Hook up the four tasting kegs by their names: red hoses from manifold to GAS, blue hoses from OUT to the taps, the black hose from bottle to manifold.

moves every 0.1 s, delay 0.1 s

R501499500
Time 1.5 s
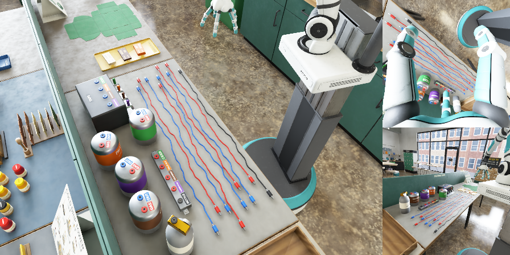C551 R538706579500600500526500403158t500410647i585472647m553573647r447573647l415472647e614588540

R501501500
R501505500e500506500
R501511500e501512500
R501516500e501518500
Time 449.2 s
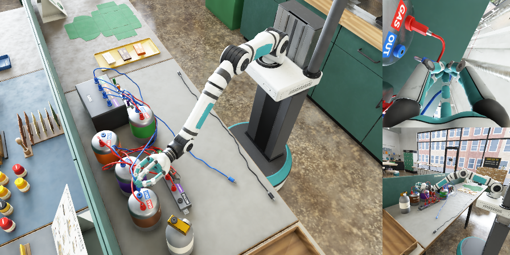C551 R451756388433500426465412531008t500489646i505498642m509508645r491509645l487497645e547695498

Rt500509495i495502496m491492493r509491493l512503493
hold
hold
Ri495502497
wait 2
R500500502
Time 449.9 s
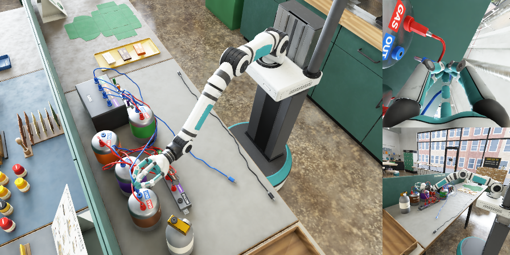C551 R450756387433500426465412531008t500489646i505498642m509508645r491509646l487497645e547697497

R501506503
R502511504
R502510504500499501500
R501506503
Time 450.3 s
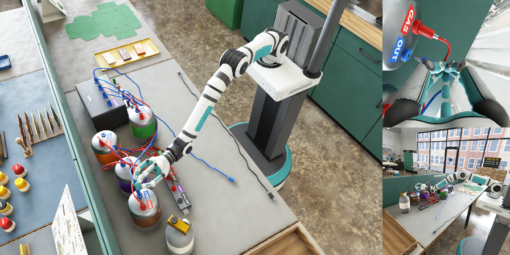C551 R451760388433500425465412531008t500489646i505498642m509508645r491509646l487497645e546699497

R500505502500500500500
R500506501
R500507500
R500507499
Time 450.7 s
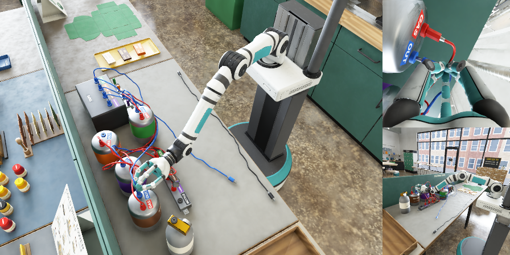C551 R450763388434500425465412531008t500489646i505498642m509508645r491509646l487497645e546702497

R500507499t500510494i493502496m490490492r510489492l514503492
R499507500t500511494i490503494m488488490r511486490l516504491
R501507501t500513491i488504491m487485487r513484487l519504488
R503505502t500515490i485504489m485483485r515482485l522505486
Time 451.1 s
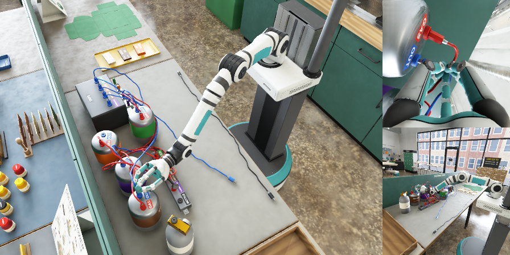C551 R450765387434500425465412531008t500490646i505499642m509509646r492510646l487498645e546705496

R503504503t500517489i483505488m484481483r516480483l524505484
R502505505t500518487i481506485m482479480r517478480l526506481
R499505504
R498505503t500518488l524505483
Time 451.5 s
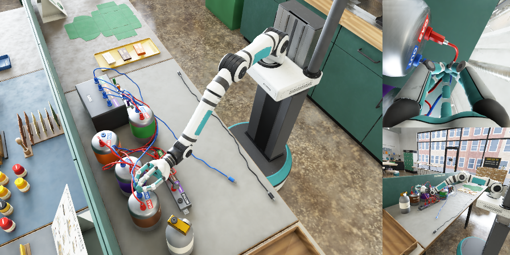C551 R450765387434499425466412531007t500490645i505499642m509509646r492510646l489499644e546705496

R499505501i482505486m483479481r517478481
R501504501
R502504501
Rm483480481
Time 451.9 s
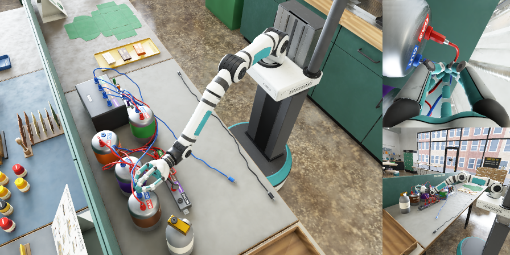C551 R450765387434499425465412532007t500490645i505499642m509509646r492510646l489499644e545705496

Rt500517488r516479481l522504484
Rm483480482r516479482
R501505502502500499500t500517489i483505487
R502509501507500495500
R502513500513499490500
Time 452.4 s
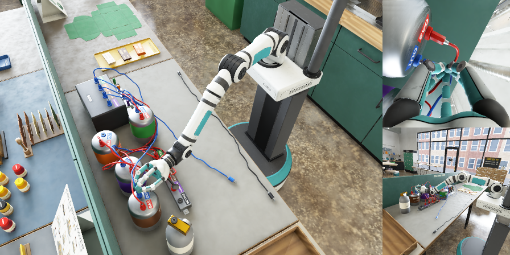C551 R450765387434500425465411531007t500490645i505499642m509509646r492510646l489499644e546705496

R502517500516499488500l522504485
R502521501516500488500t500516489m484480482
R503525501516500488500t500515490i483504488m484480483r515479483l520501487
R503526500515499488500t500514491i484503489m484481484r514480484l519501488
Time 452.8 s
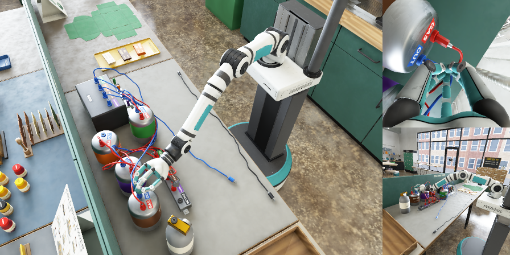C551 R450767386435522427454412514007t500492645i506500642m509509646r493511646l490501643e547699497

R503528500514499489500t500513491i485502489m485481484
R503530500512500491500t500511492i485502490m485481484r513479485l518499489
R504531502508500493500i486501491m485481485r513480486l517498491
R506530503t500510493r512480486l516497491
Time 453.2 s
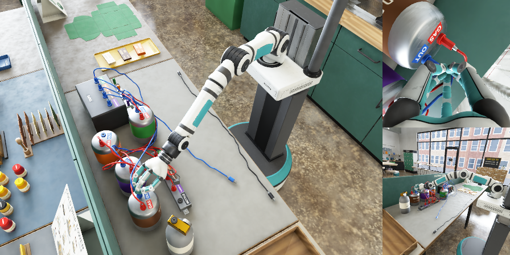C551 R450768386438539432445416501008t500494644i506502642m509511647r493513646l490504643e547698497

R503521503i487500492
R500512502m485481485
R500510503m486481486r511479487
Rl515497491
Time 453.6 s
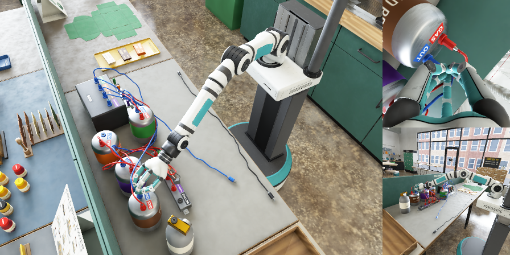C551 R451768385440543433443418499009t500493644i506502642m509512647r493514646l491504643e547696497

R500511504
Rt500499500i501497502m495496497r501494498l502494501
Rt500505497i494499497m490490492r506488493l509496496
R499511505t500508495i491500495m488487489r508485490l511500493
R498505505t500504497i497499498m491492493r505490493l506498496
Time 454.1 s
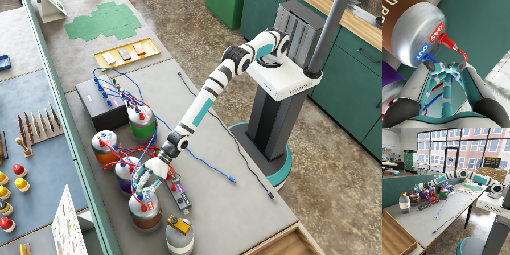C551 R451767385440543433443418499010t500491645i506501642m510510647r493513647l490503644e548696497

R498499505t500494500i508495502m498501497r499498498l495495501
R499497505t500487501i515493504m503508500r495505500l488493503
R499497505t500487501i517493505m504509500r495506500l488492503
R501498507t500489502i513496504m504510501r495507501l487492504
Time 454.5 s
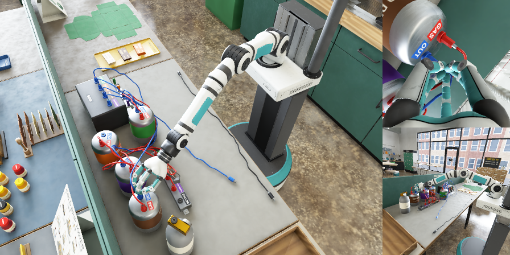C551 R451766385440544433442419498014t500486645i509497643m510511645r491513646l487501643e548694498

R503498508t500491502i506498502m502506501r495508502l495495502
R507497512t500491503m501502501l499497501
R511497516m500499500r496509503l502499500
R516494521t500499501
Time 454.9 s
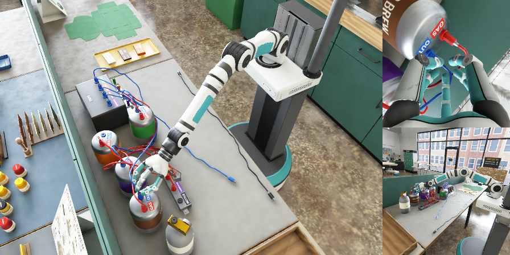C551 R452766388441545433441419497030t500476646i522493647m514520647r487516645l477493647e548690499

R520495524t500504500r498505502
R522495526r501499500
R522496524t500503499r502496499
R514497515i499500500
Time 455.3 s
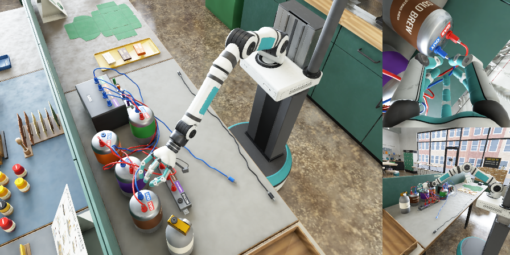C551 R460764397441545433442419498034t500476647i522493647m514519646r484523648l479493647e552677503

hold
hold
R500499501
R501498503t500498500i502500500m501501500r499501500l498499500
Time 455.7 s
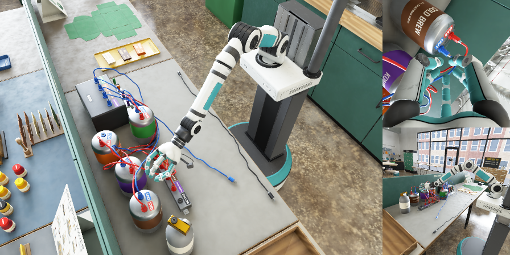C551 R464764401441545433441419497030t500477646i521493647m514519646r486519647l479493647e554673505

R505495508500500499500t500495500i506498500m503504500r497504500l495498500
R511492513499501498500t500491500i509497500m505507500r495507500l491497500
R518487520498503492500t500489500i511497500m506509500r494509500l489497500
R524482525497506485500t500489500i511496500m507510500r493510500l488497500
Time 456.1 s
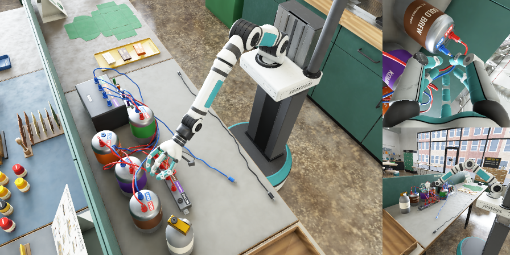C551 R466762404441546433440420498038t500473646i525492647m516521646r484522646l475492647e555670506

R532474529496509480500t500489500i512496500m507510500r493510500l488496500
R540469531495511477500t500489500i511496500m507510500r493509500l489496500
R546468530495512476500
R550471528496513476500t500496500m503504500r497504500
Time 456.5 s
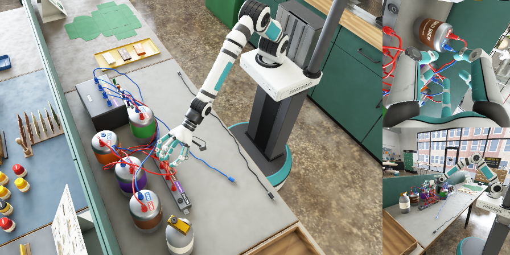C551 R480753415447557437421440511065t500459646i538487647m524533646r476533647l461487647e565653517

R554479526497513476500
R557490523499513476500
R557506520502514476500
R554520517505514477500
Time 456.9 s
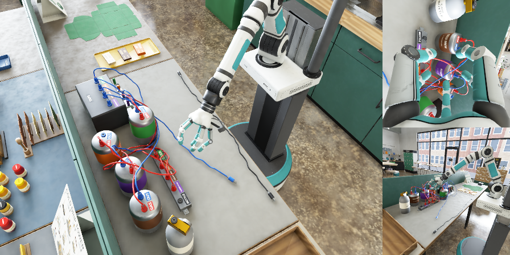C551 R504744427458571443409471531074t500455647i543486647m526536646r474536647l457486647e579640529

R547531513507514478500
R540538510508515478500
R534544508510516480500
R529546506511517482500
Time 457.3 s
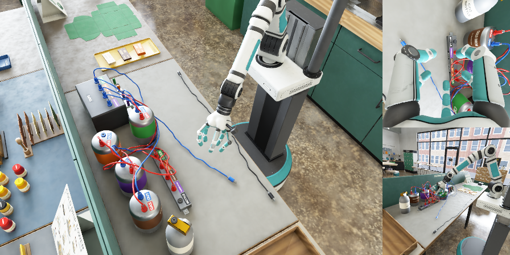C551 R525758433474587458413498550074t500455647i543486647m526536646r473536647l457486647e582640528

R525548505512518484500
R522549505513519485500
R517550504514519487500
R514548503513518490500
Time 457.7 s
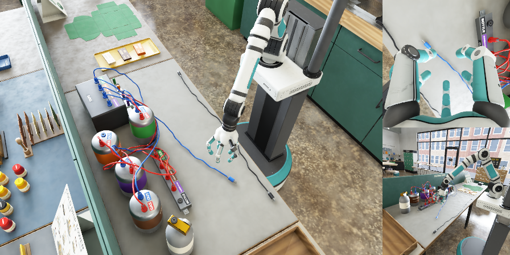C551 R537780435489598481431507572074t500455647i543486647m526536646r473536647l457486647e578649514

R510540502510515493500
R506531502507512495500
R503520502504507497500
R501511502
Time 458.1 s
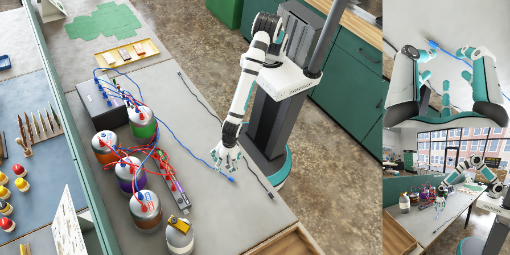C551 R541798436499600499451500587074t500455647i543486647m526536646r473536647l457486647e573662501

R500504501
R500500501
hold
hold
R500511496500497500500t500503500i496501500m498497500r502497500l504501500
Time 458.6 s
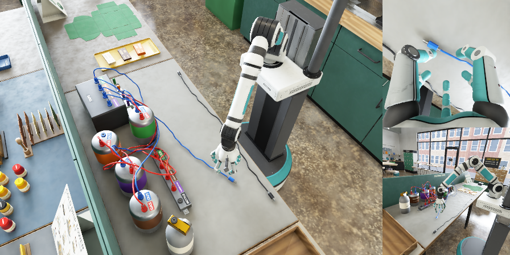C551 R542802437500600500453500588074t500455647i543486647m526536646r473536647l457486647e572664500

R500523490500494500500t500507500i493503500m496495500r504494500l507503500
R500529490500494500500t500510500i490504500m494492500r506492500l510504500
R500528492499495500500t500511500i489504500m493491500r507491500l511504500
R501524496499497500500t500511500i488504500m493491500r507490500l512504500
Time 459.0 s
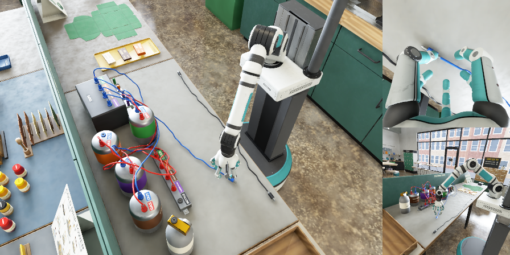C551 R542810433500600501447499585063t500461647i537488647m523532646r477532647l463488647e571672495

R501518499t500511500i488504500m493490500r507490500l512504500
R500512500t500512500i488504500m493490500r507490500l512504500
R500507501t500512500i488504500m493490500r507490500l512504500
R500503502t500512500i488503500m493490500r507490500l512503500
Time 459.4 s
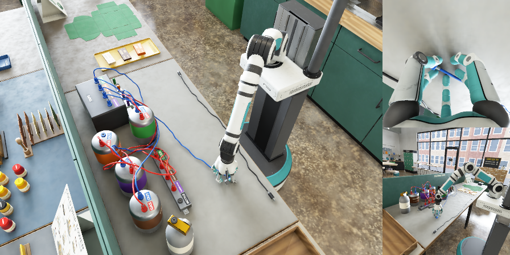C551 R542819431500600500445500583036t500475647i524493647m516522647r484521647l476493647e570678491

Rt500511499i494502499m493490499r507490499l501499499
Rt500508499i494502499m496495499r504495499
Rt500508498i496501499m495494499r504494498
Rt500508495i488504493m492491493r509491493l516504493
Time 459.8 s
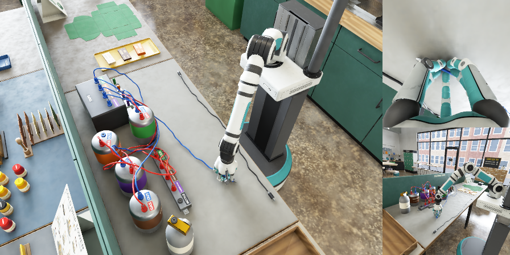C551 R541819431500600500445500583015t500486647i514496647m511512647r489512647l479494647e569678491

Rt500515490i479507485m486483485r516482485l527508486
Rt500520486i473509479m481477478r520476478l534511479
Ri477508482
Ri480507484m482480481r518478480l526507482
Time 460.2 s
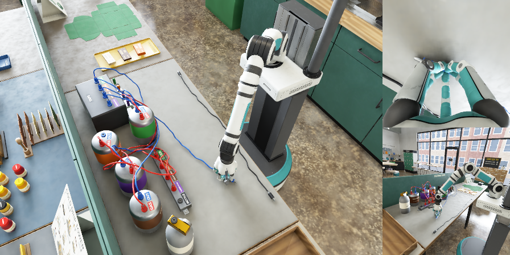C551 R541820431500600500445500583008t500489645i505498642m509508645r492509645l487497644e569679491

hold
hold
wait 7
R501496502
R500489502
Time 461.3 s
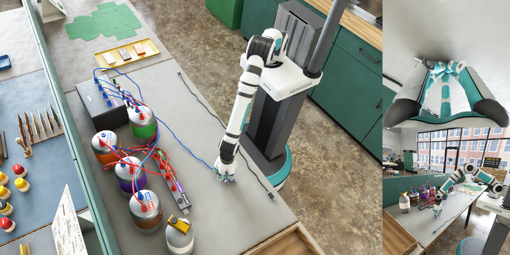C551 R541819431500600500445500583007t500489645i505498642m509507645r492509645l488497644e569679491

R498478502t500516490i483506487m484483484r516481483l523506485
R495469503499499501500t500510494i490504494m489490491r511487490l515503492
R490460505495496503500t500507496i494503497m491493494r509490493l511502494
R485453507491493505500
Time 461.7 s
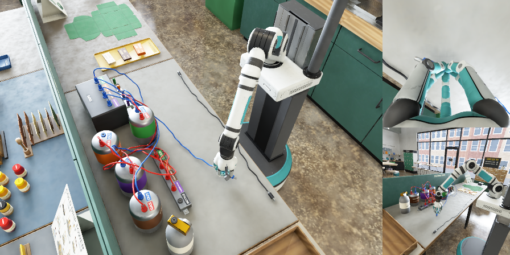C551 R540809432499600498444501583008t500489645i505498642m509507645r491509646l488497645e570673494

R478448510487491508500
R471447512486491511500
R466448513486492513500
R462451514487492514500
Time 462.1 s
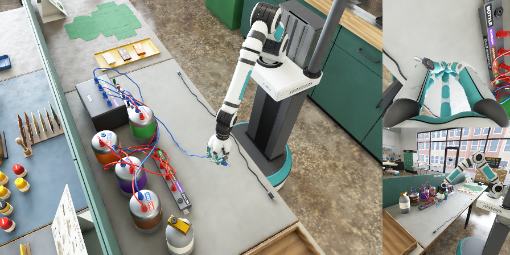C551 R528787435487597478433508574008t500488646i505498643m509508645r491509646l487497645e573655509

R459455515488493515500
R457458515489494516500
R454461515490495517500
R452464516492496518500
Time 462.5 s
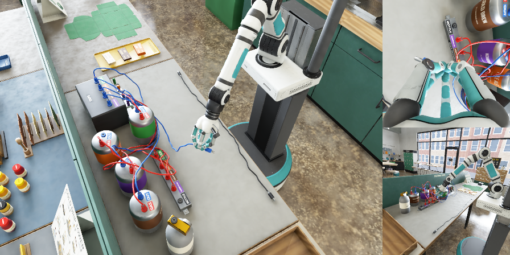C551 R509767441468585459424503565008t500488646i505498643m509508645r491509646l487497645e574644524

R449468517493497519500
R448471517494497519500t500510494i491504494m489490491r511488490l515503492
R450476517497498518500t500512493i489504492m487488489r513485488l518504490
R453481517499500517500t500514491i486505489m486485486r515483485l520505487
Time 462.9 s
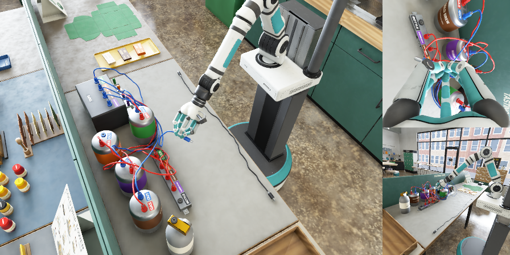C551 R487753447449569449422488561008t500488646i505498643m509508645r491509646l487497645e573642532

R453484516500501517500t500517489i482506486m484482483r517480482l524506484
R448485517502501519500t500519487i480507483m482480480r518478479l526507481
R443488518504501522500
R441491517505502522500
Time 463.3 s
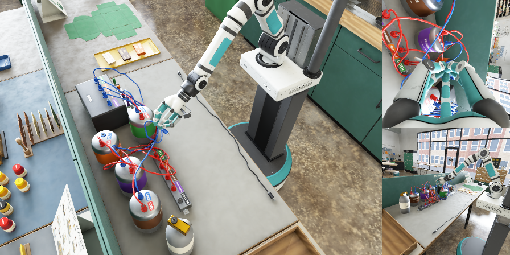C551 R463746453432554451429466561007t500489646i505498643m509507645r492509646l488497645e567644533

R440495516506504522500i480507484r518478480
R440499515508505522500
R440504514510506522500
R440508513511507522500
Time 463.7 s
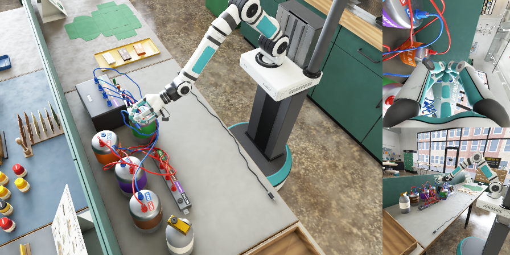C551 R436744460415533460448438559007t500489645i505498643m509507645r492509646l488497645e554653529

R442513511512508522500
R447517508511508521500
R453519505510508518500
R462519502507507514500
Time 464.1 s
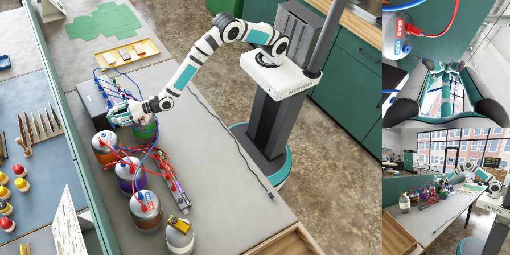C551 R408751465403508476481415549007t500489645i505498643m509507645r492509646l488497645e535680521

R472517500504505510500
R484511499502502505500
R492506499
Rt500516489i484506487m485484484r516481483l522506485
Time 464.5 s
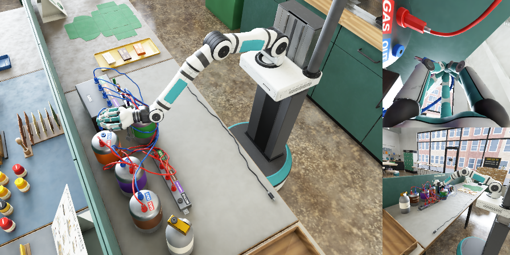C551 R399756465402500481491412546007t500489645i505498643m509507645r492509646l488497645e530693519

Rt500510494i491504494m490490491r511488490l514503492
Rt500508496i494503496m491493494r509490493l511503494
hold
R500499501
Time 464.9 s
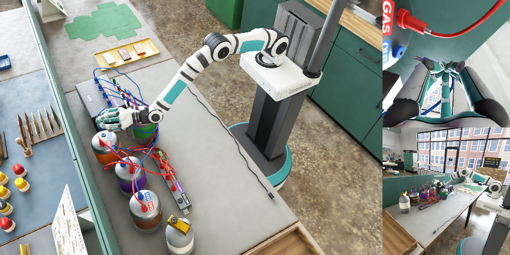C551 R399756464402500480491412546008t500488646i505498643m509507645r491509646l487497645e530694519

Rm491492493
hold
hold
R502506502i494503496l512502494
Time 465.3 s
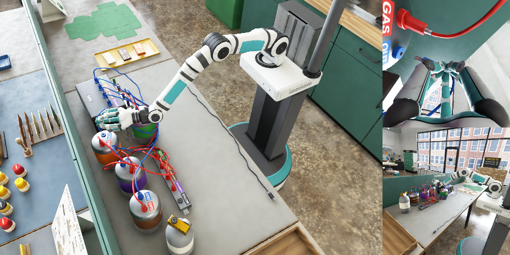C551 R398756464402500480491412546008t500488646i505498643m509508645r491509646l487497645e530695519

R504512503m491493494r509490493
R503511502
R501506501r509491493l511502494
R501506501
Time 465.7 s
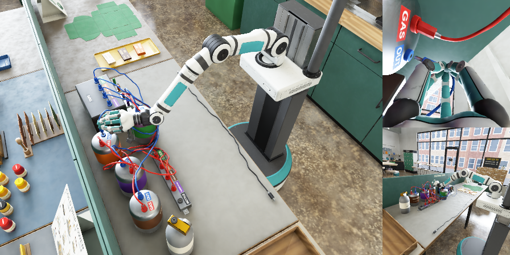C551 R399761465402500480491412546008t500488646i505498643m509507645r491509646l487497645e529697518

R501506502t500508496i495503497
R500507500
R499507499
R499507499t500508495i494503496r509490493l512502494
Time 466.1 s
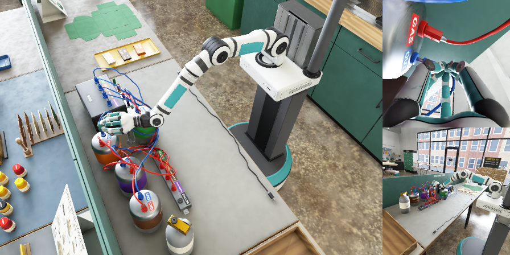C551 R399764464402499480491412546008t500489646i505498643m509508646r491509646l487498645e529699518

R499507500t500509494i492503495m489490492r510488491l514502493
R501507500t500510494i490503494m488489491r511487490l516502492
R503507501t500511493i489504492m487487489r512485488l517503490
R504507502t500512492i487504491m486486488r513484487l518503489
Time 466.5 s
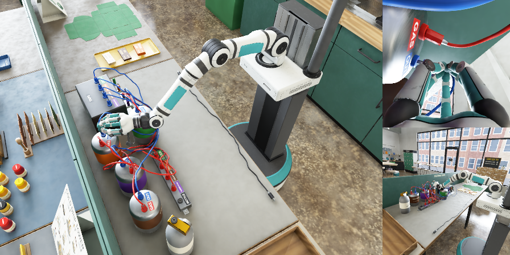C551 R399764463402499480492412546008t500489646i505499643m509508646r491510646l488499645e529702517

R504507504t500513492i486504490m486485487r514483486l519503488
R502505505
R499505504
R499505502i487504491r513483487l518503489
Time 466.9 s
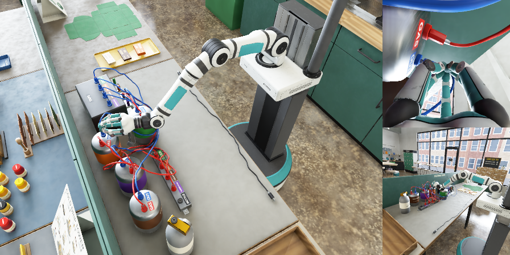C551 R399765464402499480492412546008t500490646i505499643m509508646r492510646l488499645e529702518

R500505501m486486488
Rt500512492
R502504501m487486488r513484487
hold
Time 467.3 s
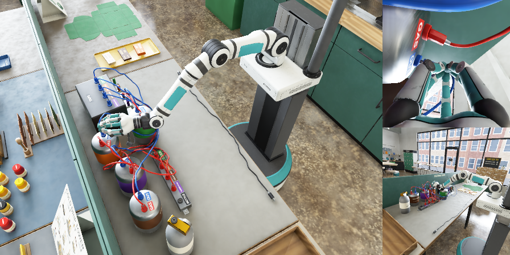C551 R399765464402499480492412546008t500490646i505499643m509508646r492510646l488499645e528702518

hold
R501509501503500492500
R500513500505500484500
R501517500506499480500r513483487
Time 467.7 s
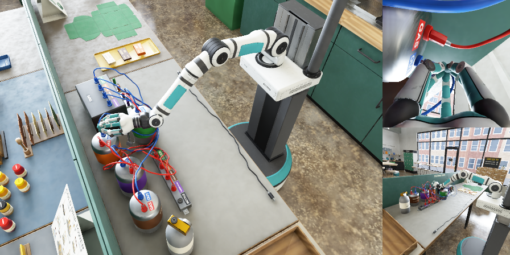C551 R398766464402506481486411544008t500490646i505499643m509509646r492510646l488500645e529701518

R502522501506499480500
R502525501506500480500m486484487
R502528500506499481500t500511493
R501526500504499483500t500511493i485502490r513480486l519498489
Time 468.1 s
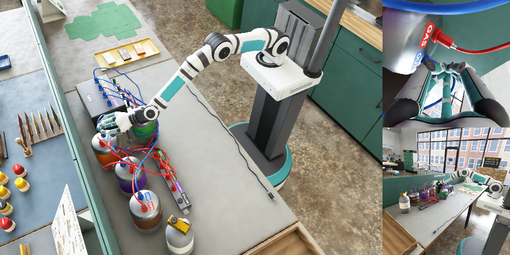C551 R398768463406531482465414537009t500492645i506501643m510511647r493512647l488503644e530695518

R502528500503499486500m485482486l519498489
R504530501502499490500
R505529502l518497490
R503520503t500509494
